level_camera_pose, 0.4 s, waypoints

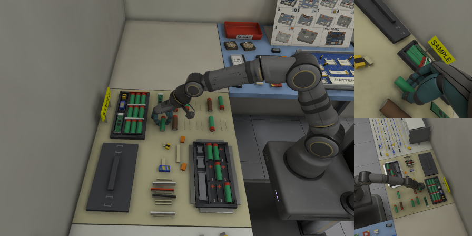R -27 742 602, 0 100 0, -100 0 5, 15, tips 12 24 105, 20 52 106, 6 53 106. Base. Camera 1558, 3 76 64, 100 -4 0
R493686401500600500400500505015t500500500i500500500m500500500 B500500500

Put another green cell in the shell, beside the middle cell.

R493684401500600500400500505000t501514496i499496498m500493498
